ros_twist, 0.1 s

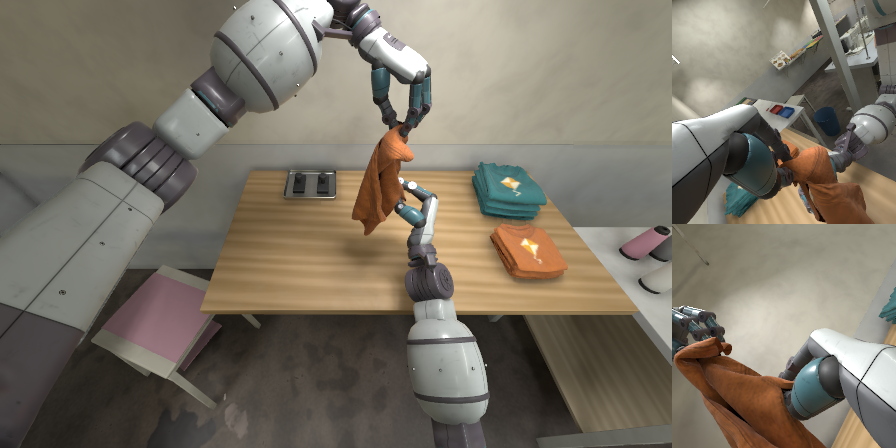R 704 -144 245, 68 69 26, 64 -73 26, 0, tips 22 49 153, 31 63 155, 6 61 155. L 702 -131 408, -8 -16 -98, 44 88 -18, 0, tips 22 -49 152, 31 -71 155, 6 -67 153. Base. Head 0 48. Camera 189 0 673, 67 0 -74, 0 -100 0

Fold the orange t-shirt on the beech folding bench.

right_twist: {linear: {x: 0.001, y: -0.029, z: 0.015}, angular: {x: -0.35, y: 0.00, z: -0.09}}
right_gripper: {position: 0.000}
right_thumb: {thumb_x: 0.000, thumb_y: 0.000, thumb_z: 0.000}
right_index: {index_x: 0.000, index_y: 0.000, index_z: 0.000}
right_middle: {middle_x: 0.000, middle_y: 0.000, middle_z: 0.000}
left_twist: {linear: {x: -0.001, y: 0.018, z: -0.002}, angular: {x: -0.09, y: 0.08, z: 0.09}}
left_gripper: {position: 0.000}
left_thumb: {thumb_x: 0.000, thumb_y: 0.000, thumb_z: 0.000}
left_index: {index_x: 0.000, index_y: 0.000, index_z: 0.000}
left_middle: {middle_x: 0.000, middle_y: 0.000, middle_z: 0.000}
cmd_vel: {linear: {x: 0.000, y: 0.000}, angular: {z: 0.00}}
head: {pan: 0.00, tilt: 0.00}
